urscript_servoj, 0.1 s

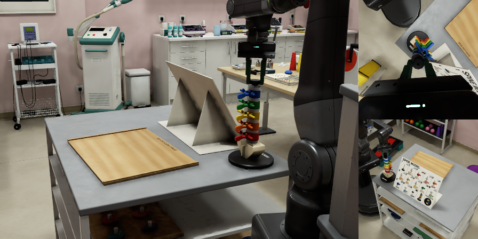R joints -17 13 84 0 83 -143, 461 53 273, 0 0 -100, 34 94 0, 31. Torso joints 460. Base. Camera -787 415 528, 95 -9 -29, -10 -100 0
servoj([-0.2957, 0.2244, 1.4694, -0.0040, 1.4459, -2.4995])
rq_move(184)
set_torso([0.460])
set_base([0.000, 0.000, 0.0000])

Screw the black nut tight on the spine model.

servoj([-0.2960, 0.2258, 1.4685, -0.0042, 1.4462, -2.3770])
rq_move(255)
